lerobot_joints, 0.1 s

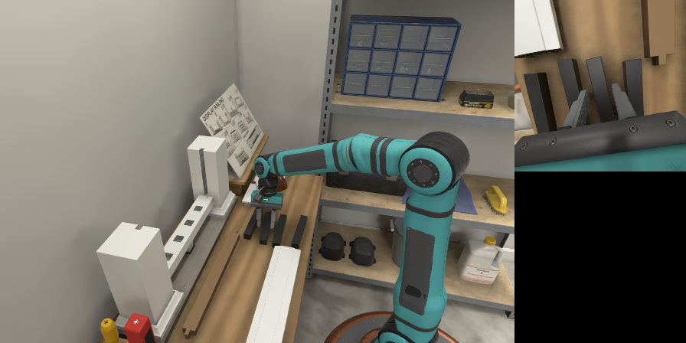R joints -16 3 116 13 70 51, 578 195 790, -19 17 -97, 66 76 0, 39. Base. Camera -238 686 1637, 73 -41 -54, -50 -87 -1
{"j1.pos": -15.7, "j2.pos": 2.9, "j3.pos": 115.7, "j4.pos": 13.2, "j5.pos": 69.7, "j6.pos": 51.1, "grip.pos": 35, "forward.pos": 0.0, "left.pos": 0.0, "turn_left.pos": 0.0}

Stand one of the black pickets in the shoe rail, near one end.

{"j1.pos": -15.7, "j2.pos": 4.1, "j3.pos": 117.6, "j4.pos": 13.4, "j5.pos": 66.8, "j6.pos": 50.4, "grip.pos": 35, "forward.pos": 0.0, "left.pos": 0.0, "turn_left.pos": 0.0}
